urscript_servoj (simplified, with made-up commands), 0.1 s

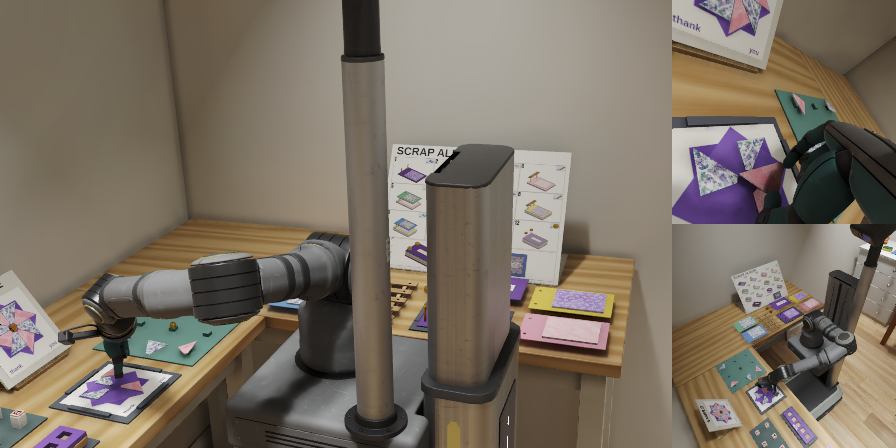R joints -87 74 -76 116 52 41 47, 457 72 32, 0 0 -100, 55 -83 0, 17, tips 14 18 91, 14 58 92, 5 37 55. Torso joints 533. Base. Camera -411 1058 734, 38 -86 -34, -92 -39 -5
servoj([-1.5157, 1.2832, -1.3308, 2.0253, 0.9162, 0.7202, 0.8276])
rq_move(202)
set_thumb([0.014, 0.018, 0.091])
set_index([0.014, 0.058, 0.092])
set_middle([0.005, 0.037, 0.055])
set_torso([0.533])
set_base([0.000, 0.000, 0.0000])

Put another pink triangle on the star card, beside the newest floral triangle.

servoj([-1.5633, 1.3256, -1.3009, 1.9811, 0.9155, 0.7420, 0.9039])
rq_move(249)
set_thumb([0.014, 0.021, 0.090])
set_index([0.015, 0.053, 0.090])
